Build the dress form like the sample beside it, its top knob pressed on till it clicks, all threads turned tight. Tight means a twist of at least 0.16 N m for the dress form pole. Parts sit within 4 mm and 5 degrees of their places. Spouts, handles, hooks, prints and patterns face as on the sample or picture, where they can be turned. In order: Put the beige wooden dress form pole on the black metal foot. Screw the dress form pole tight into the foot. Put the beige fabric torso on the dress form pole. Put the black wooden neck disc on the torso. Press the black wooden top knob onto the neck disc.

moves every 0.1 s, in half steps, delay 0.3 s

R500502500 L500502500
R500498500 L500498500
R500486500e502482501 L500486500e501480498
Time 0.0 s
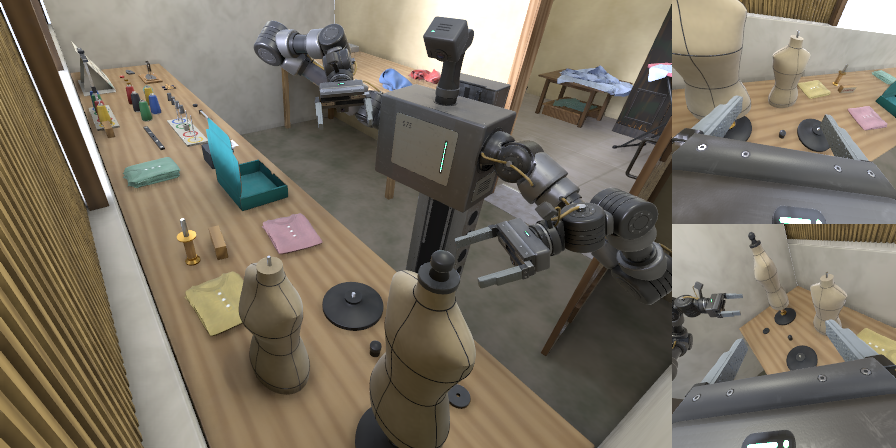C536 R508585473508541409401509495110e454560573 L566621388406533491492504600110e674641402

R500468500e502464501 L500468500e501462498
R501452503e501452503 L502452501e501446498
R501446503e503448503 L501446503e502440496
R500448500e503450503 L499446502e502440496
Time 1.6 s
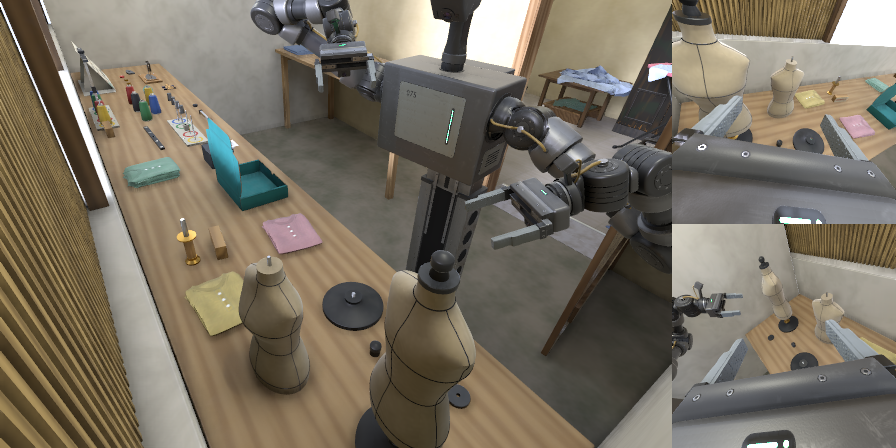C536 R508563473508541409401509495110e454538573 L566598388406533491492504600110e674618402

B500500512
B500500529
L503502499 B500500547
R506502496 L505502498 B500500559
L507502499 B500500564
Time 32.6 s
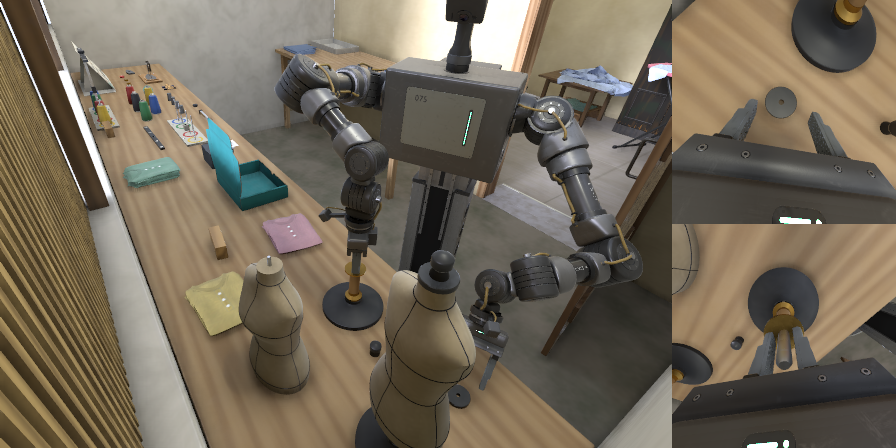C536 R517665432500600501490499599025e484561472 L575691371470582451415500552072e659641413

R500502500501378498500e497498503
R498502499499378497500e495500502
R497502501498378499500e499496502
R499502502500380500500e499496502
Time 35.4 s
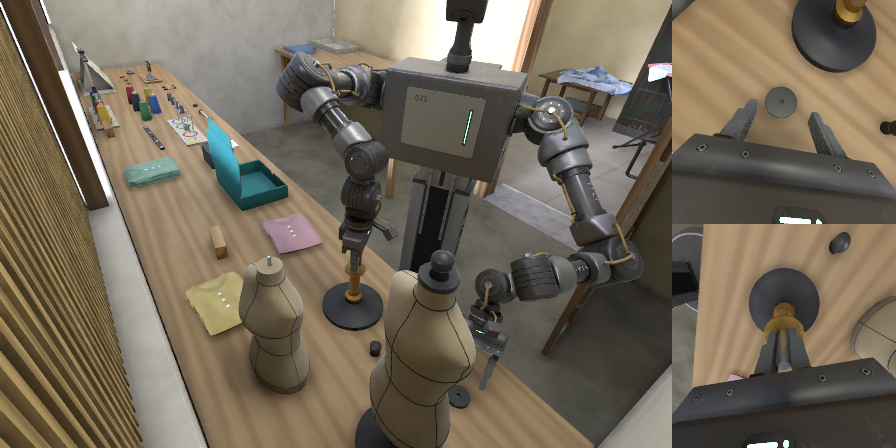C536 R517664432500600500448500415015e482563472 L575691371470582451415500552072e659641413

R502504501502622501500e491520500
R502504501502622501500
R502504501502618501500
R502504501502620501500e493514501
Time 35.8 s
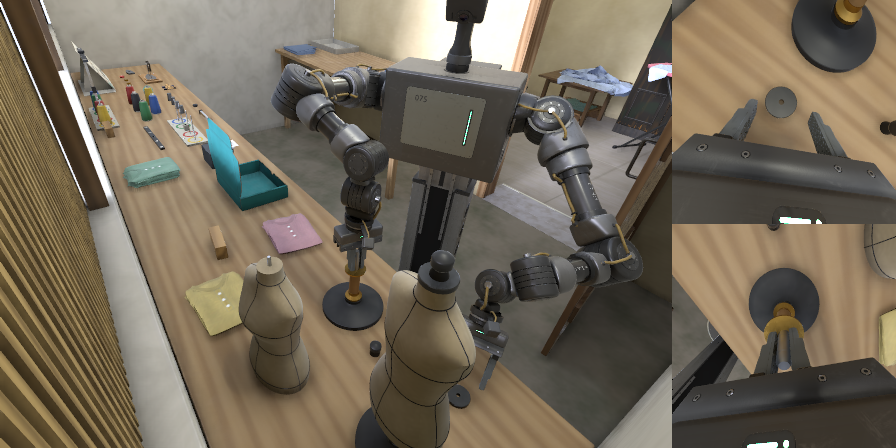C536 R517664432500600500402500480015e479569472 L575691371470582451415500552072e659641413

R502504501502620501500e500498500
R502504501502620501500
R502504501502620501500e503496499
R502504501502620501500
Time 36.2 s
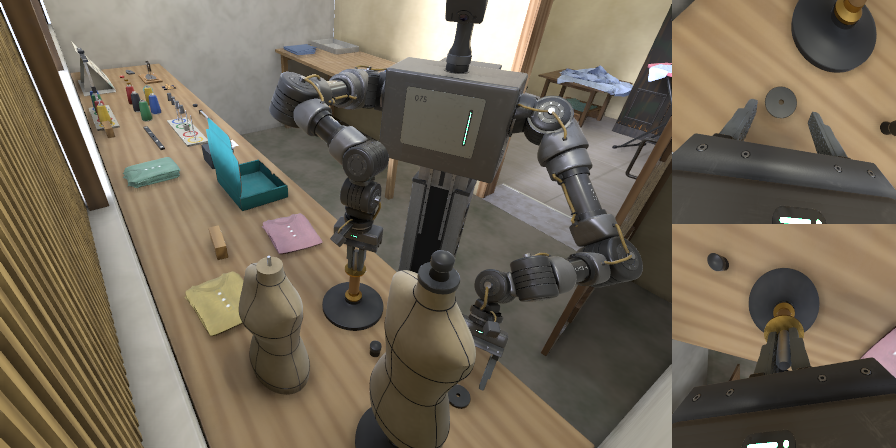C536 R517665432500600500418500557015e478571472 L575691371470582451415500552072e659641413

R502504501502622501500e500500500
R502504501502620501500e503496499
R502504501502620501500
R502504501502622501500e505494498
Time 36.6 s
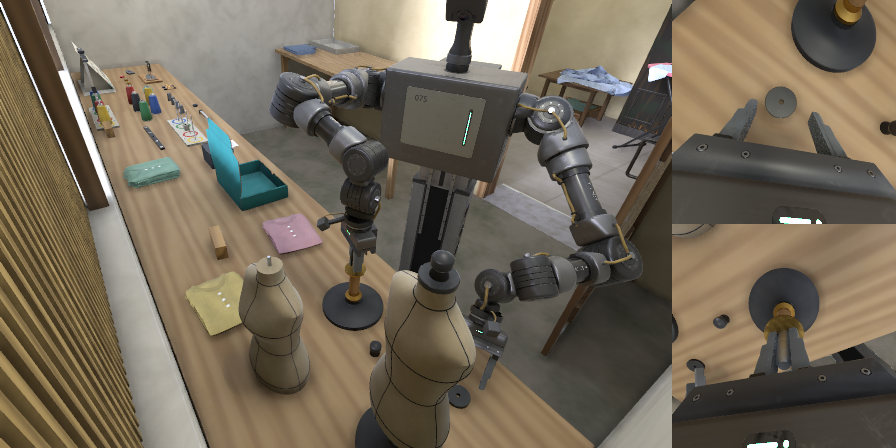C536 R517665432500600500486500599015e478572472 L575691371470582451415500552072e659641413

R502504501502622501500
R502504501502620501500e505494498
R502504501502620501500e503496499
R503504499502620501500
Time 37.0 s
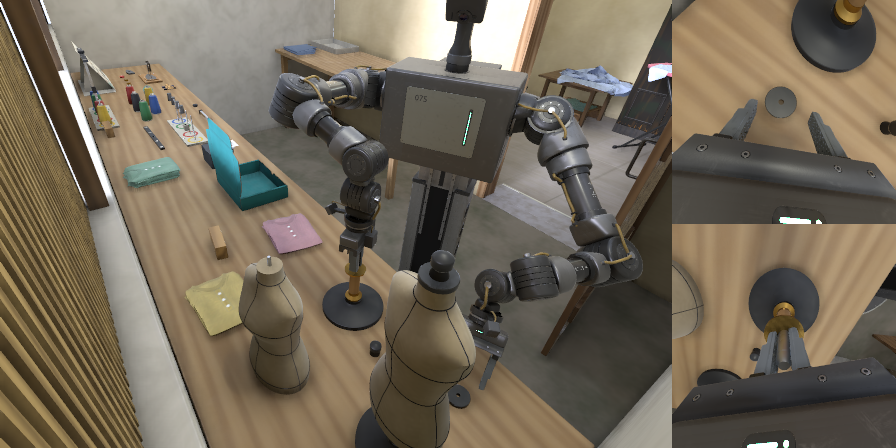C536 R517665432500600500563500578015e478572472 L575691371470582451415500552072e659641413

R503504499502620501500e503504497
R503504499502614501540e503498499
R502502501502578501540
R502502501502534501540
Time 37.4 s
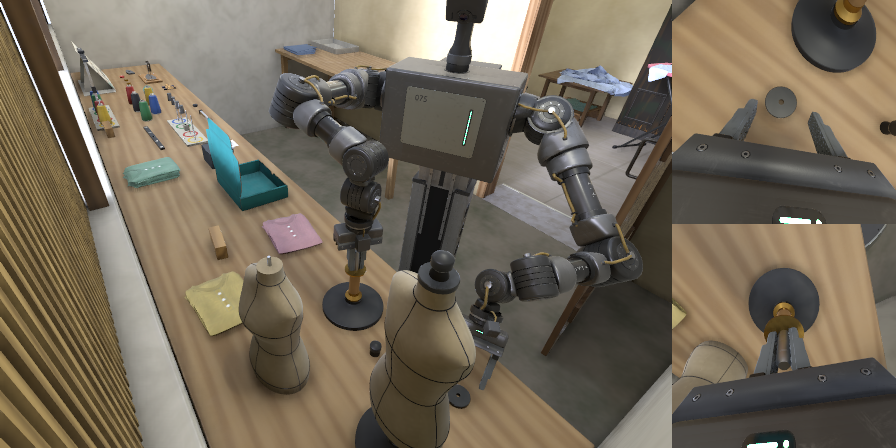C536 R517665432500600500600500508015e478573472 L575691371470582450415500552072e659641413

R500502500502494501540
R500502500500468500534
R500502500500432500500
R500502500501402498500e509474500
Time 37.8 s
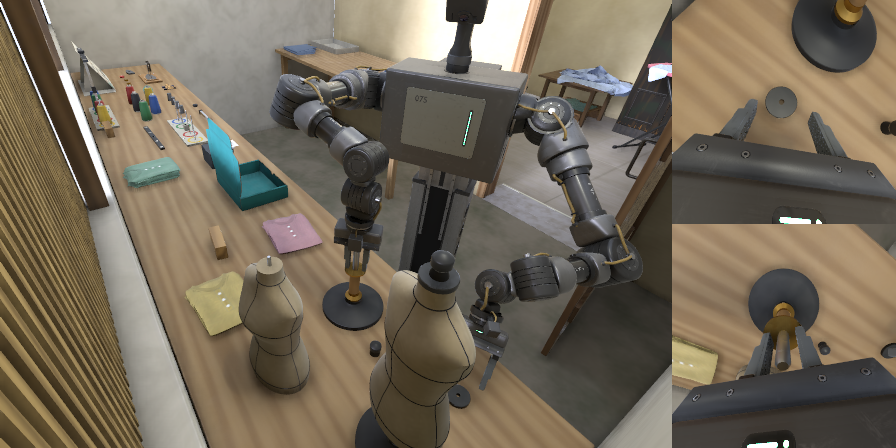C536 R517665432500600501597500476047e478573472 L575691371470582451415500552072e659642413

R498502499501384498500
R500502500500380500500
R500502500500378500500e513470499
R499502502500380500500
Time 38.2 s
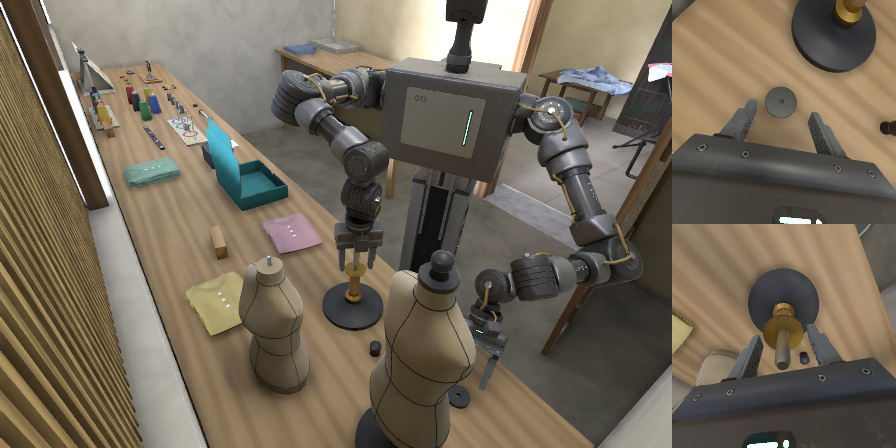C536 R517665432500600501594500533066e480569472 L575691371470582451415500552072e659641413

R499500502501382498500
R500502500501380498500e515470500
R500502500500380500500
R500502500498380499500
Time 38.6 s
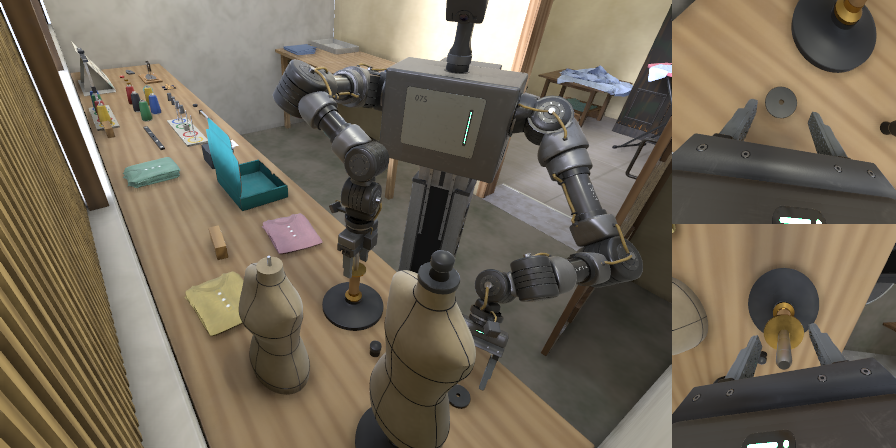C536 R517665432500600501540499592066e482565472 L575691371470582451415500552072e659641413

R502502501498380499500
R500504500501380498500e507492499
R500506500500382500500e503500499
R500508500501382498500
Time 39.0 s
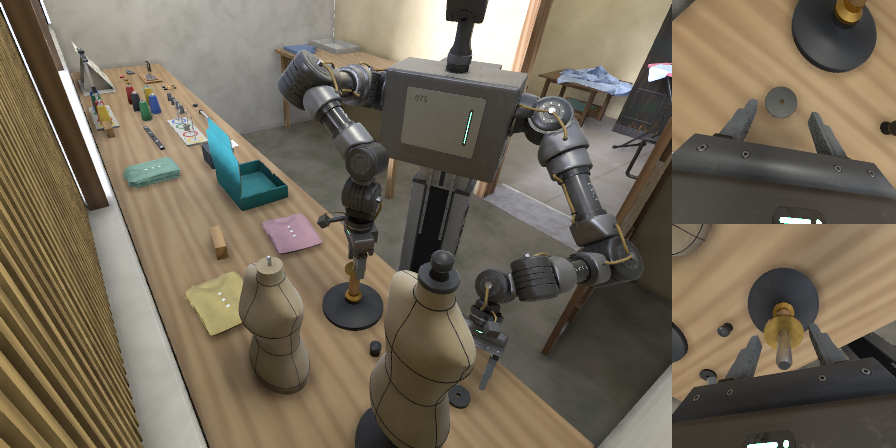C536 R517665432500600500460500592066e485560471 L575691371470582451415500552072e659641413

R500508500501380498500e500500500
R500506500500380500500e497500501
R499506502498380499500e496504500
R499506502500382500500e500500500
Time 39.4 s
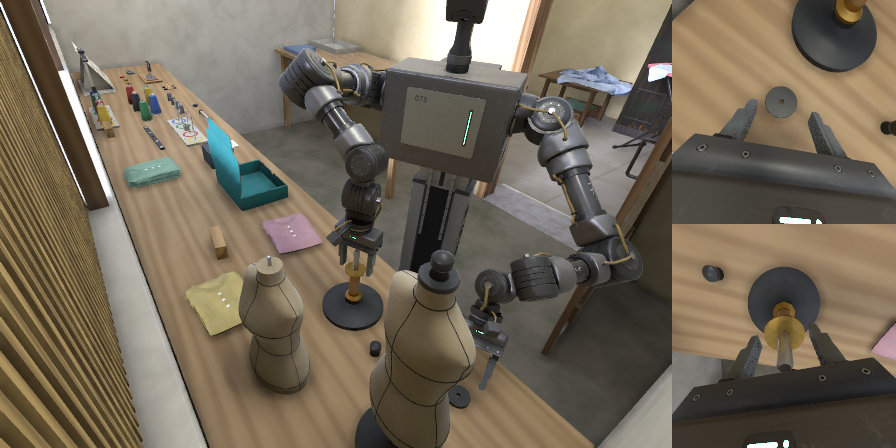C536 R517666432500600501406500535066e486560471 L575691371470582451415500552072e659641413

R500506500501380498500e496506500
R500508500501378498500
R500506500501380498500e497502501
R500508500500378500500
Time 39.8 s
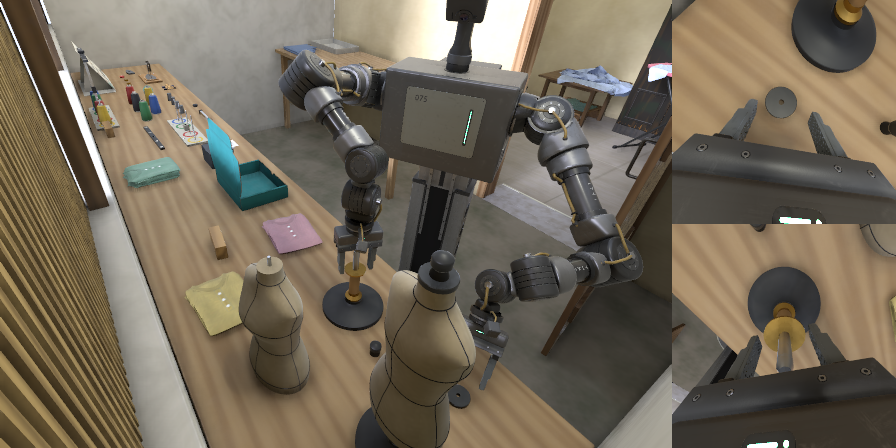C536 R517667432500600501410500455066e486561471 L575691371470582451415500552072e659641413

R500506500498382499500e495502502
R500506500498380499500
R499506502501380498500e496506500
R500508500500380500500
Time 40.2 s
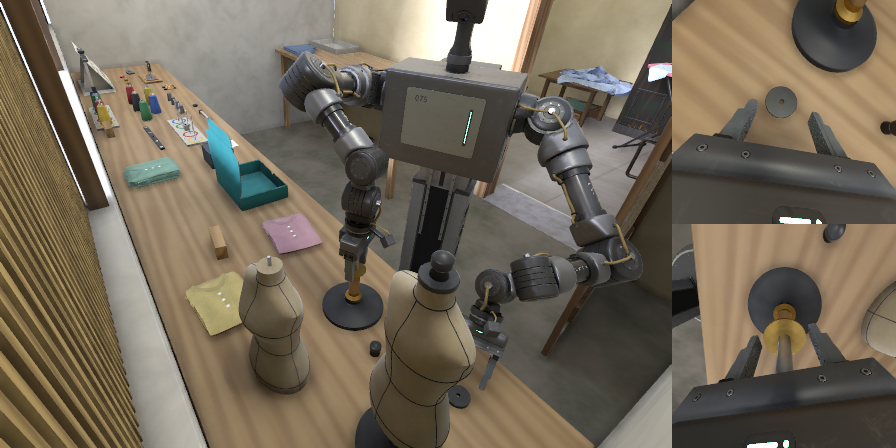C536 R517668432500600500471500404066e486561471 L575691371470582451415500552072e659641413

R500508500501380498500
R500506500500386500500
R500504500500426500500
R500502500500468500500
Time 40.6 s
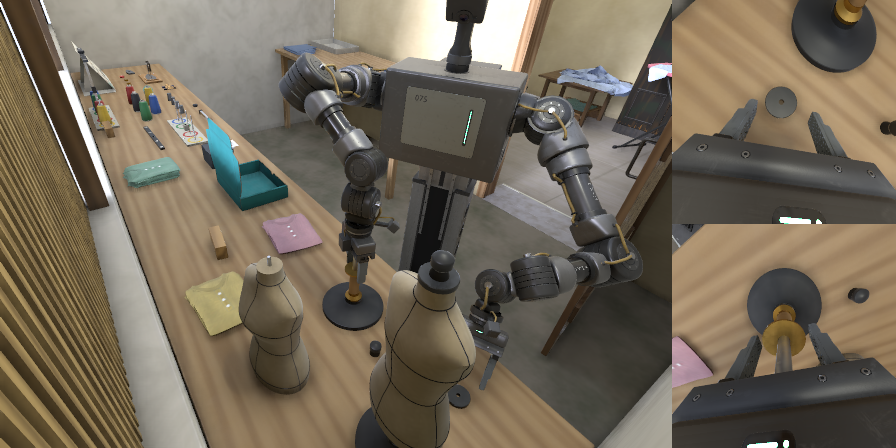C536 R517669432500600500550500413066e487561470 L575691371470582451415500552072e659641413

hold
hold
hold
R502502501500516500486
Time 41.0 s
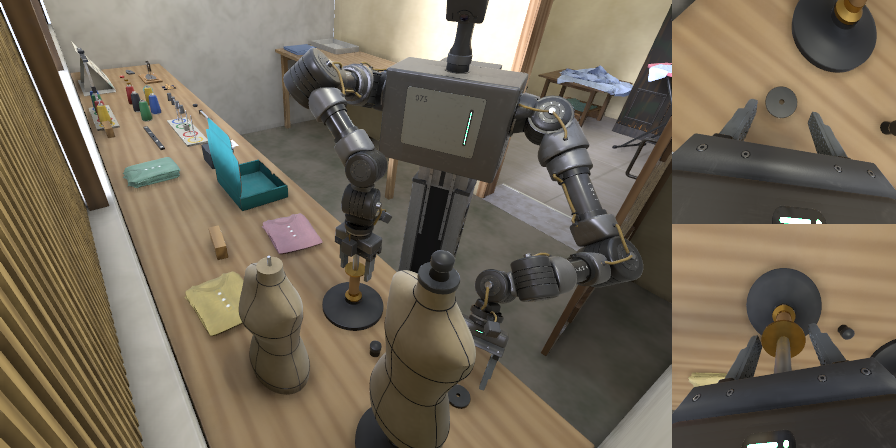C536 R517669432500600500576500435066e489559470 L575691371470582451415500552072e659641413

R502502501500536500500
R500502500500568500500
R499502502500596500500
R500502500499612502500
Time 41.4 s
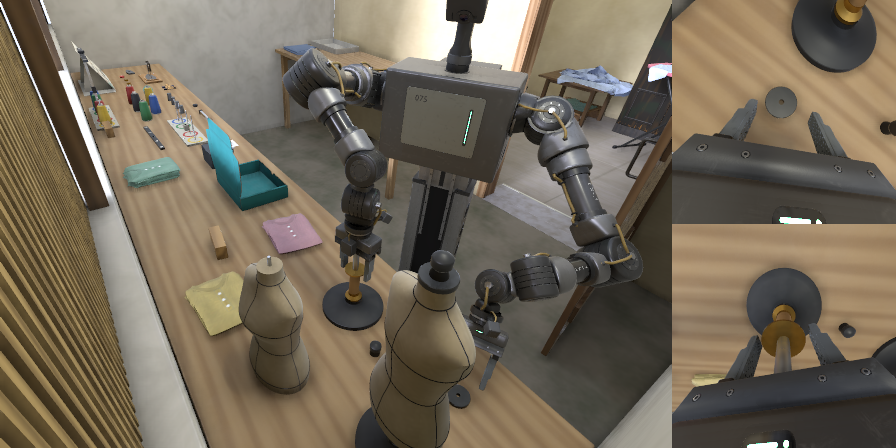C536 R517669432500600501568500427065e488560470 L575691371470582451415500552072e659641413

R500502500499616502500
R500502500500616500500
R500502500500618500500
R500502500500616500500
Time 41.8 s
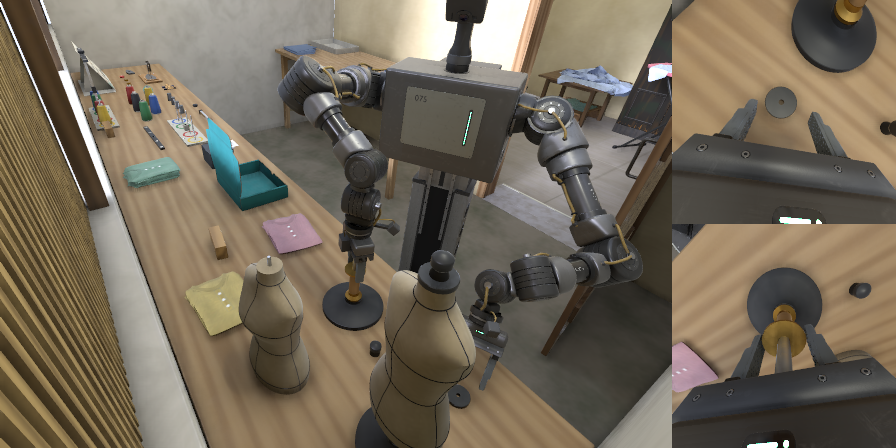C536 R517669432499600501505501400056e484565470 L575691371470582451415500552072e659641413

R500502500499618502500
R500502500499616502500
R502502501499614502500e490518502
R502502501499614502500
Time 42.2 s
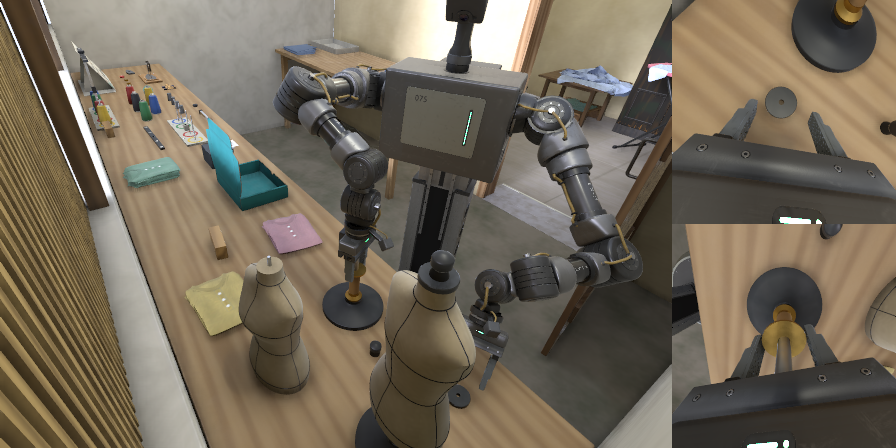C536 R517669432500600501432501427056e481570471 L575691371470582451415500552072e659641413

R502502501499616502500
R502502501499616502500
R502502501499616502500e497502501
R502502501499616502500
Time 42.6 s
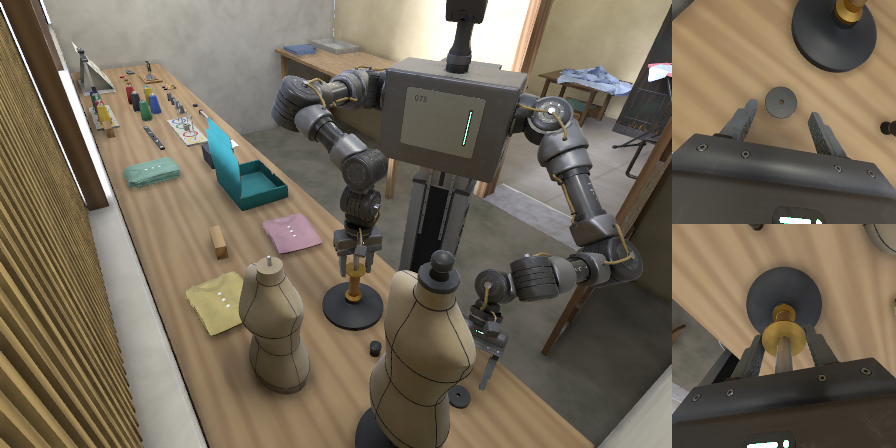C536 R517669432500600501400500496056e479575471 L575691371470582451415500552072e659641413

R502504501500616500500e505492498
R502504501500618500500e505494498
R502504501500612500500
R502502501500600500500e505496498
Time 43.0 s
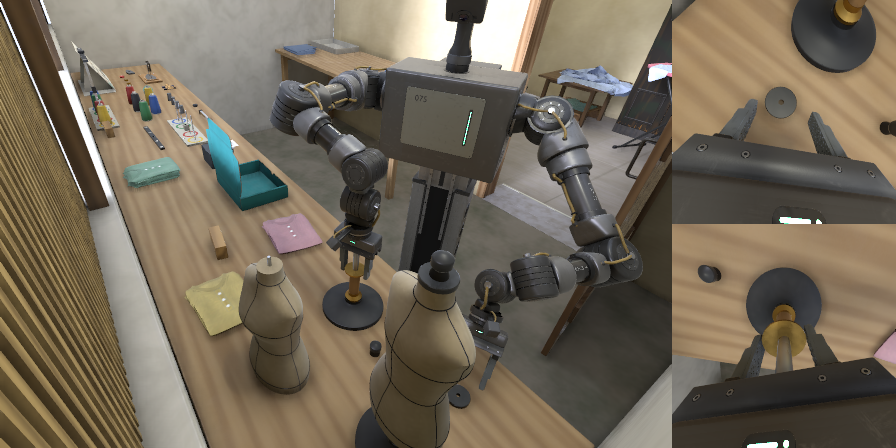C536 R517669432500600500427500568056e478576472 L575691371470582451415500552072e659641413

R502502501502586501500
R500502500502578501500
R500502500500570500500e497508501
R500502500500548500500
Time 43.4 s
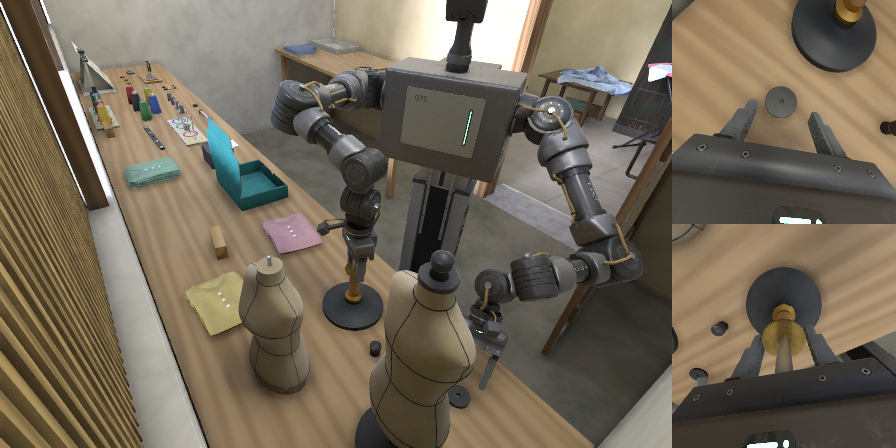C536 R517669432500600500486500599055e478576471 L575691371470582450415500552072e659641413

hold
hold
hold
R500502500500516500506e505490498
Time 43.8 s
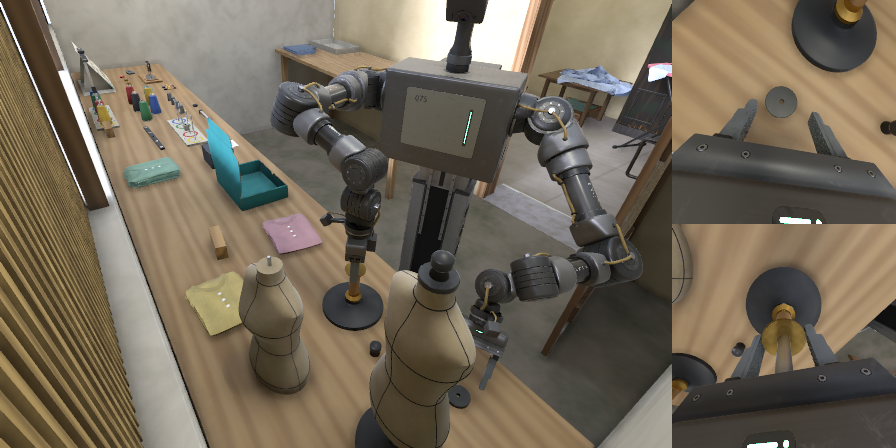C536 R517669432500600500519500598055e478577472 L575691371470582451415500552072e659642413

R500502500500532500500e502484501
R499502502500542500500
R499502502500540500500
R499502502500528500500
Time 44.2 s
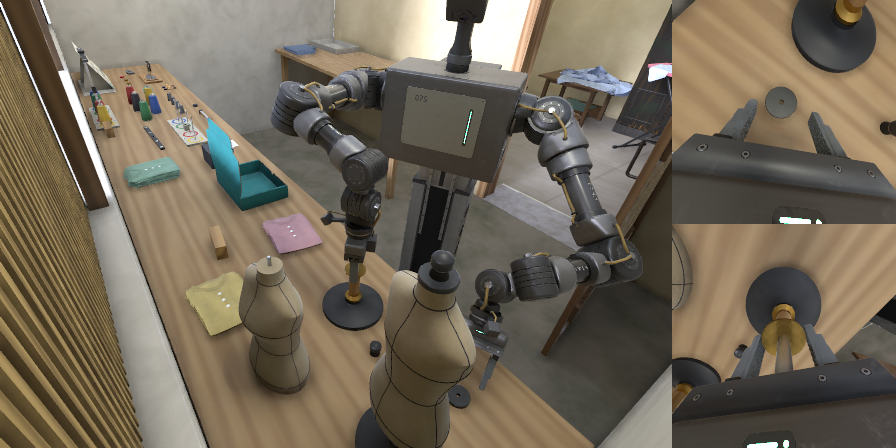C536 R517669432500600500528500596056e478576471 L575691371470582450415500552072e659641413

hold
hold
hold
hold
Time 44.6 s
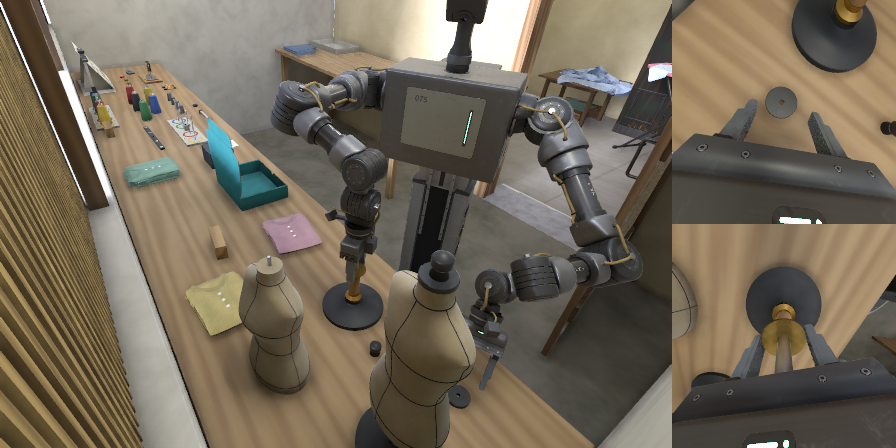C536 R517669432500600500545500589055e478577472 L575691371470582451415500552072e659642413

hold
R500502500500518500505
R500502500502532501500e500498500
R499502502502542501500e505490498
R499502502500540500500e504482500
R499502502500530500500
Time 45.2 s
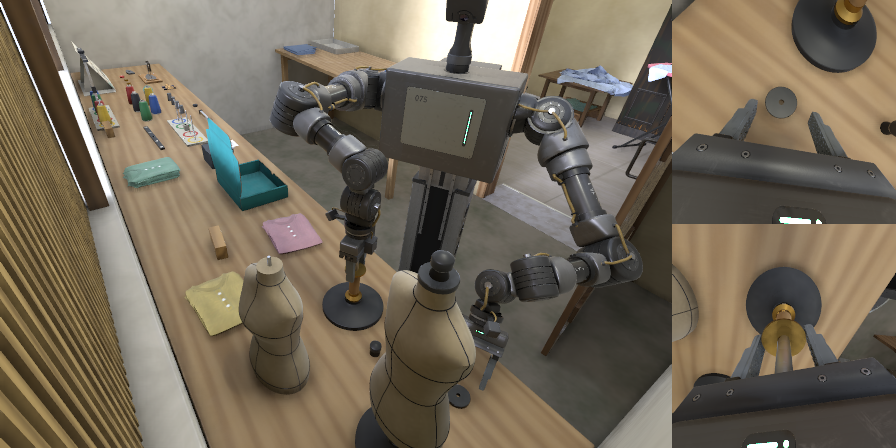C536 R517669432500600500551500586055e478577472 L575691371470582451415500552072e659642413

hold
hold
R502502501
hold
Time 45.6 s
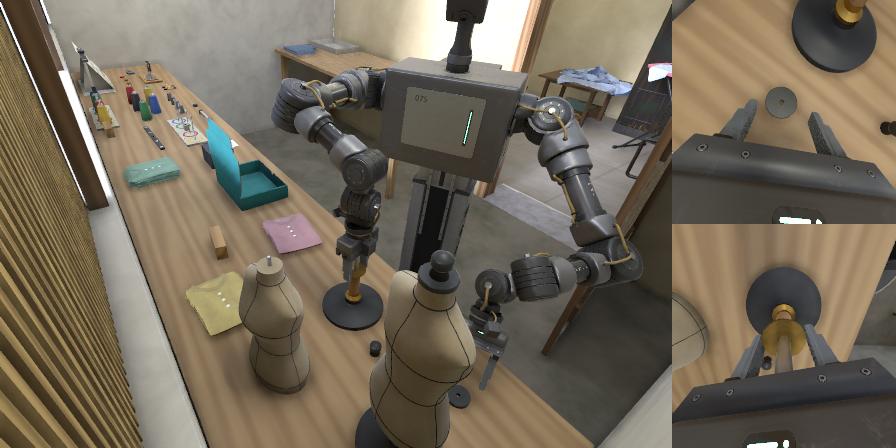C536 R517669432500600501568500574056e479575471 L575691371470582451415500552072e659642413

R502502501500502500512
hold
hold
R500502500
R500498500
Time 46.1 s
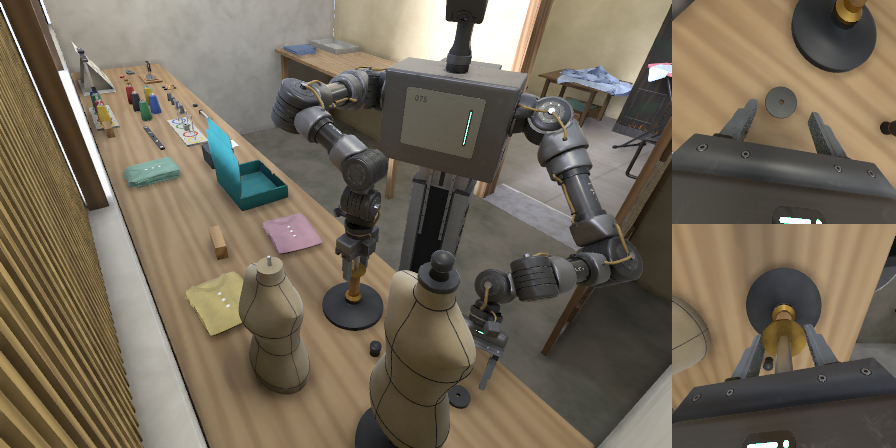C536 R517669432500600501568500573068e479575471 L575691371470582451415500552072e659642413

R498492499
R500476500
R500460500
R500444500
R498432499e503438512
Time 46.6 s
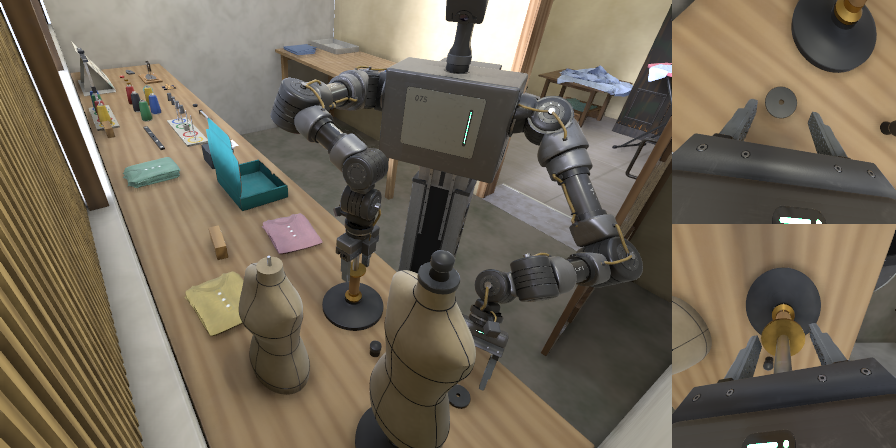C536 R517668432500600501569500573067e479574472 L575691371470582451415500552072e659642413

R496428498499496502500e511422514
R492430494498490504500e518420514
R483440488497482507512e517438512
R474448480495476511500
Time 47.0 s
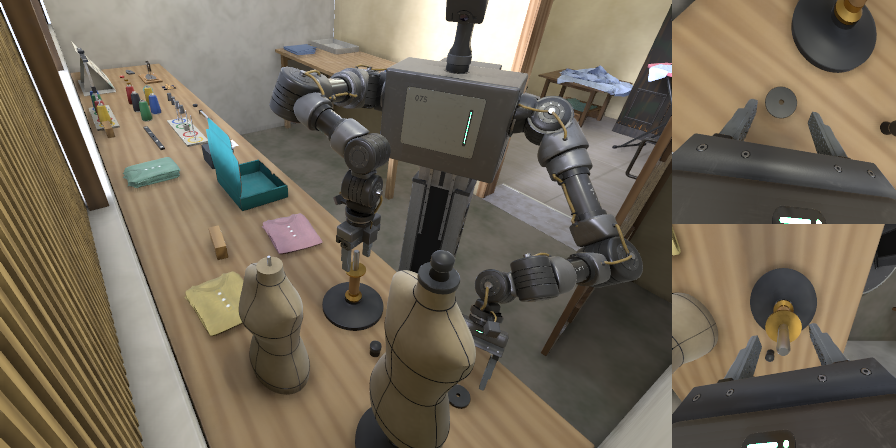C536 R517656432500600500569500573067e479563474 L575691371470582451415500552072e659641413

R467458472496470514500
R462464468495466515500
R458466466494466517500
R456468465496466518500
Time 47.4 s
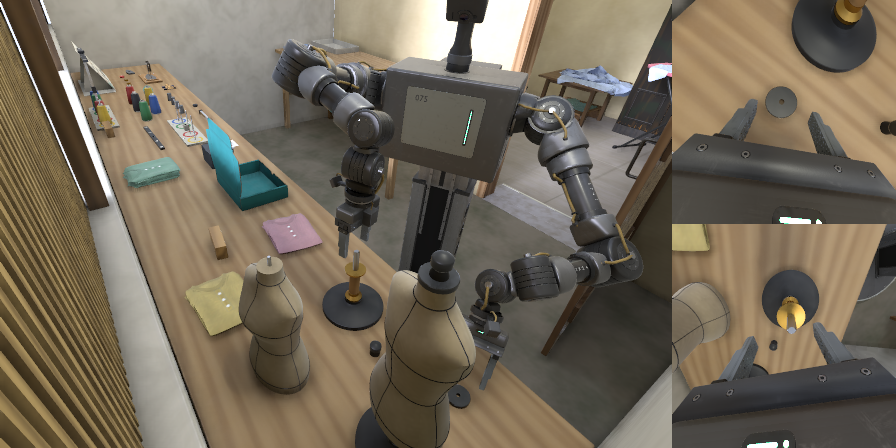C536 R513644429494600497558506581079e482553476 L575691371470582451415500552072e659641413

R456470465498466519500
R457470463498464519500
R457470463498464519500
R458470462498466519500
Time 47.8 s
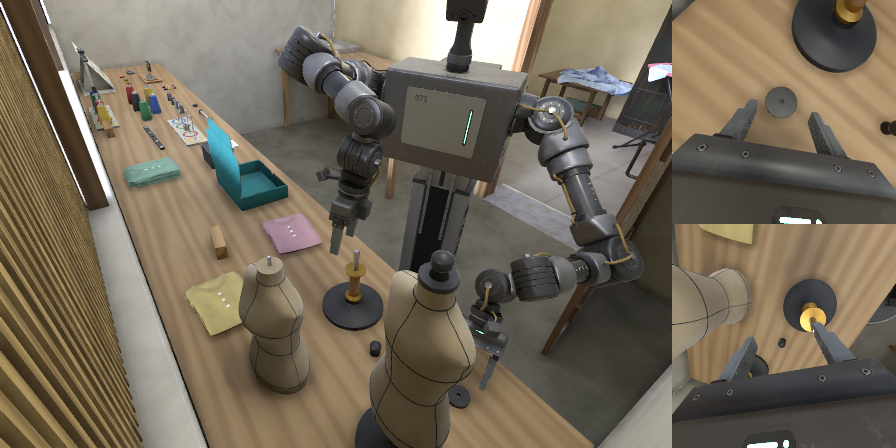C536 R505637422484598492537513592079e487547476 L575691371470582451415500552072e659641413

R458470462500466520500
R459470460502466521500e534478498
R461470459502466521500
R465470456502468521500
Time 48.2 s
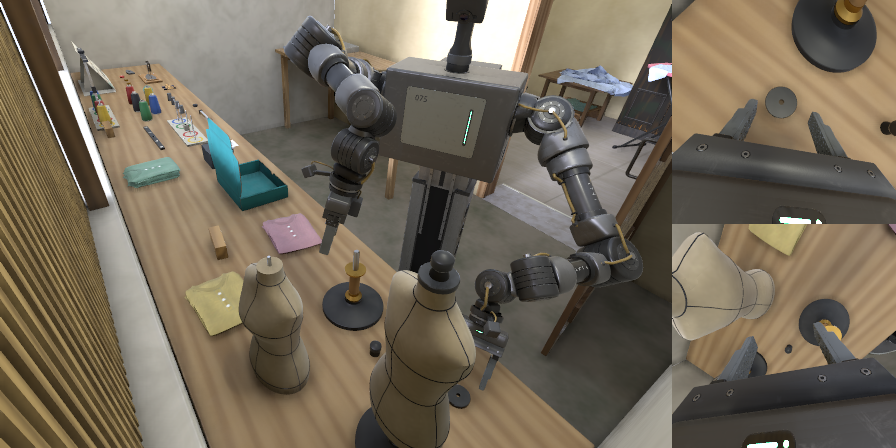C536 R497631415474596487512517598079e491543476 L575691371470582451415500552072e659641413

R466472454504468521500
R467472452504468521500e530504487
R468472453505468524500e528510486
R470472454505468524500e527512484
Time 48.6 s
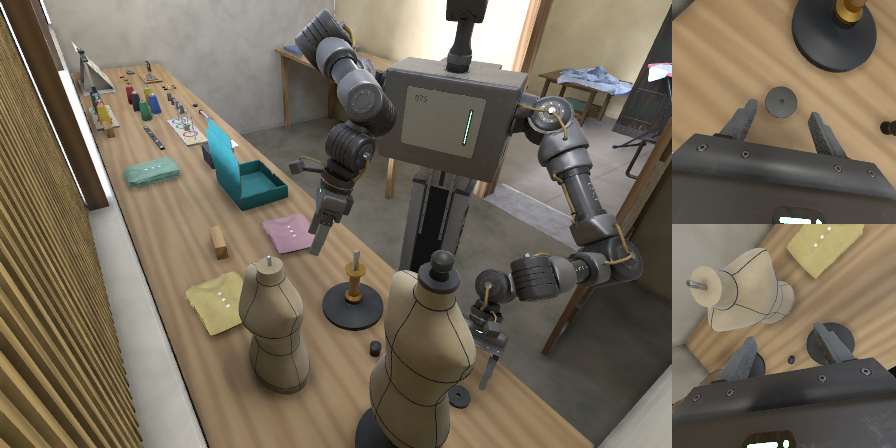C536 R489625406465592482487515598079e498541474 L575691371470582451415500552072e659641413

R474472455505470522500e529510484
R476472461506474520500e523516484
R481478470504480515500e515516487
R487488479504488511500e510514493
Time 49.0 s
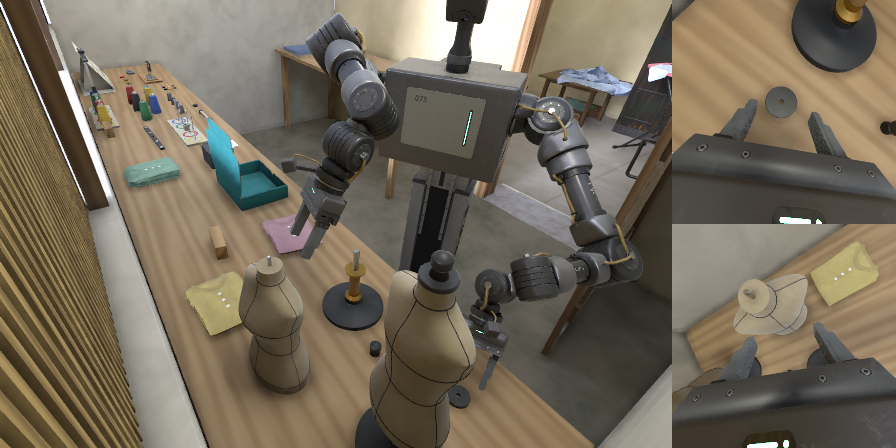C536 R483619397456587476464507593079e503543471 L575691371470582451415500552072e659641413

R491494490501494507500e504508495
Re501502498
hold
hold
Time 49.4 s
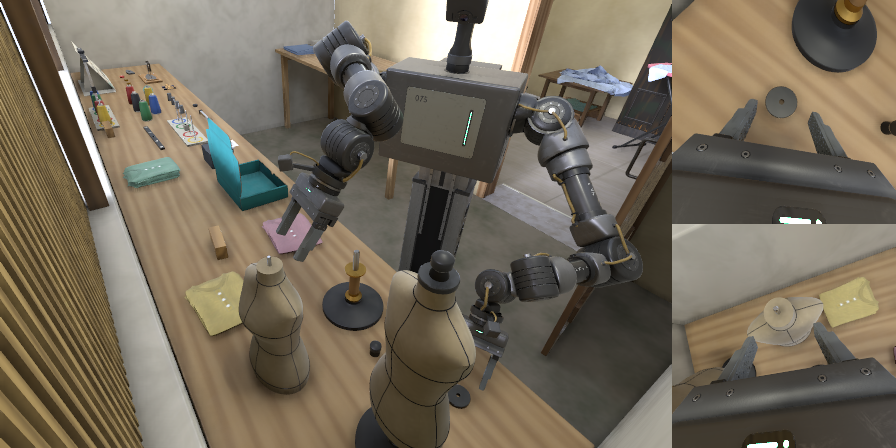C536 R480615391451583474453500588079e506546469 L575691371470582451415500552072e659641413

hold
hold
R496508498500500500494
R492516494
R483530488
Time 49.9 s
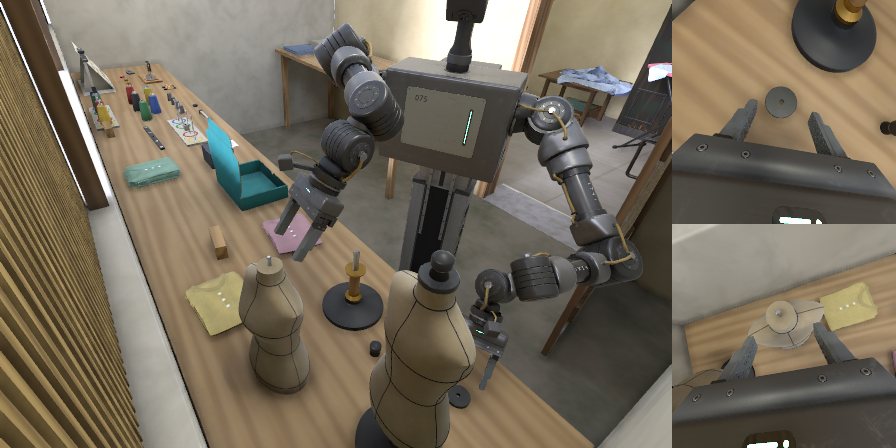C536 R480615391450582473453500588079e505546469 L575691371470582451415500552072e659641413

R477540483
R473546481e491544485
R474544484e489544486
R477536488
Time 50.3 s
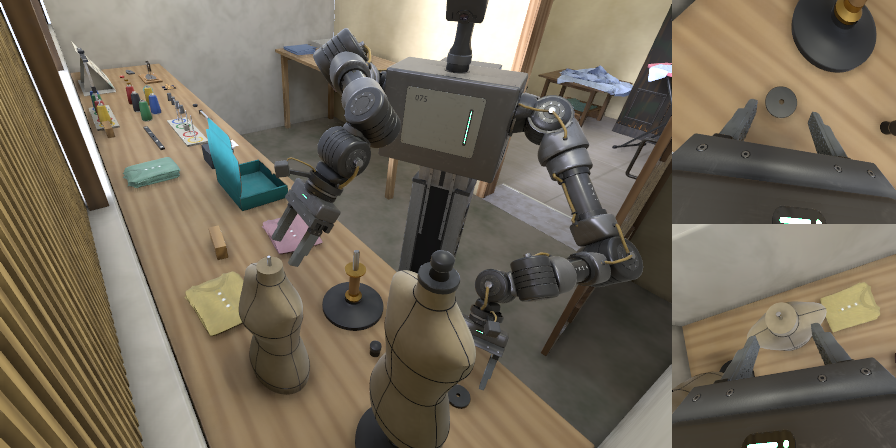C536 R477619389450582473453500588073e505551467 L575691371470582451415500552072e659641413

R484528493
R489518495
R495512496
hold
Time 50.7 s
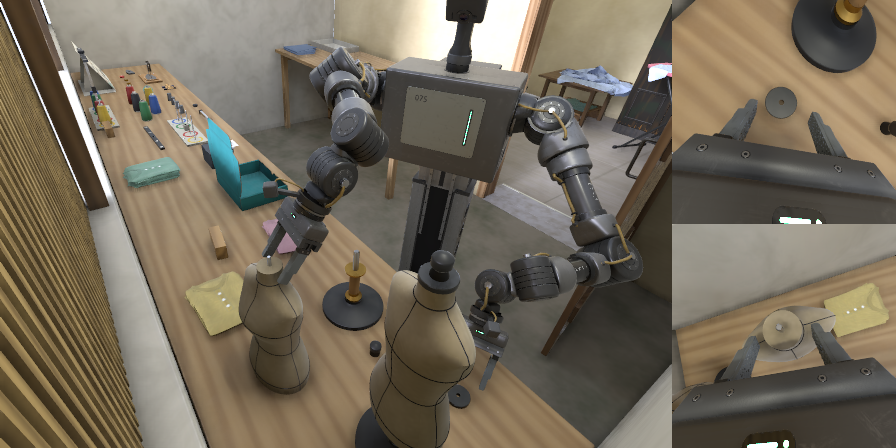C536 R472626386450583473453500588073e503558465 L575691371470582451415500552072e659641413

R500504500
hold
hold
hold
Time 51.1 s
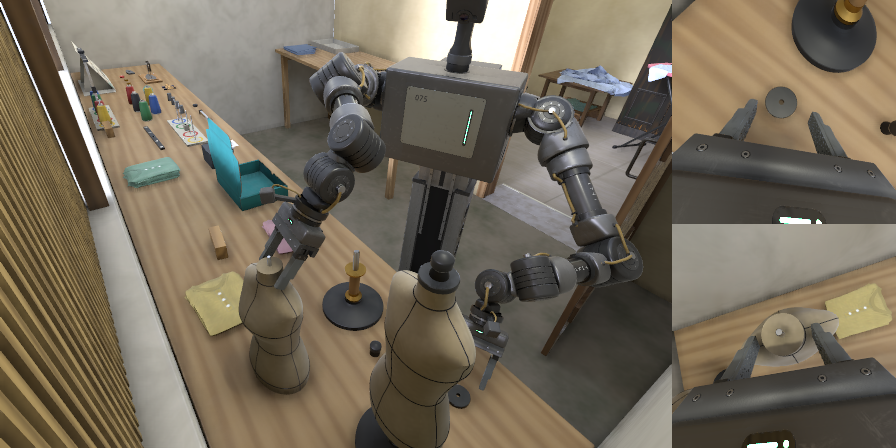C536 R472628386450582473453500588073e503560464 L575691371470582451415500552072e659641413

R500502500500500500460
R500502500500500500460
R500502500500500500460
R500502500500500500460
R500502500500500500490
R502502501500500500490
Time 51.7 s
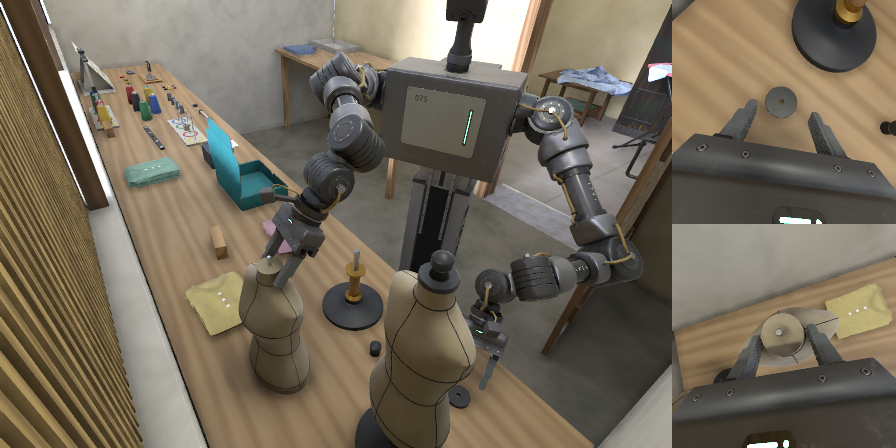C536 R471628386450582473453500588057e503560464 L575691371470582451415500552072e659641413

R502498501500498500490
R500494500
R498486504500496500500
R499474508500494500500
R498466514500488500500
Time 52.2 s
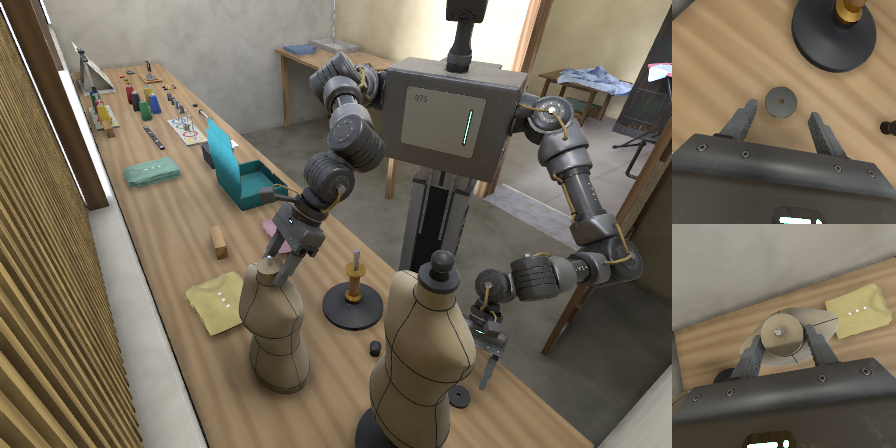C536 R472628386450582473452500588056e503559465 L575691371470582451415500552072e659641413

R499460522500482500500
R497458527499474502500
R498460534498466499500
R496464542500462500500
